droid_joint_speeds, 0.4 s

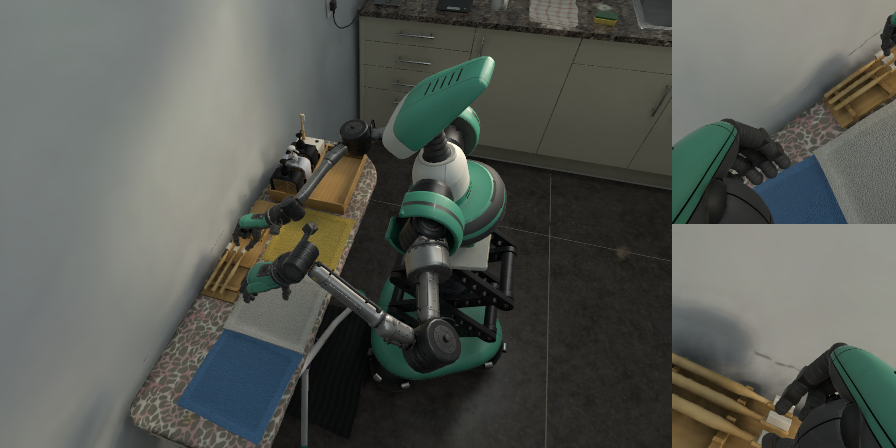R joints 95 -6 -97 68 -157 57 -78, 635 225 819, 32 34 -88, 94 1 34, 8, tips 15 30 125, 16 63 125, 6 44 75, -10 40 66, -21 39 60. L joints 122 109 -75 119 94 -83 10, 401 464 1016, 1 0 -100, -100 0 -1, 59, tips 15 -10 124, 21 -84 125, 4 -84 125, -12 -84 122, -28 -86 109. Torso joints 148. Base. Camera 48 923 1903, 23 -61 -76, -95 -30 -5

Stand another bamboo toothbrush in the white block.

[-0.07, -0.01, -0.06, -0.05, -0.08, -0.05, 0.07, 0.91, 0.000, 0.000, 0.000, 0.000, 0.000, 0.000, 0.000, 0.000, 0.000, 0.000, 0.000, 0.000, 0.000, 0.000, 0.000, 0.00, 0.00, 0.00, 0.00, 0.00, 0.00, 0.00, 0.38, 0.000, 0.000, 0.000, 0.000, 0.000, 0.000, 0.000, 0.000, 0.000, 0.000, 0.000, 0.000, 0.000, 0.000, 0.000, 0.000, 0.000, 0.000, 0.000]
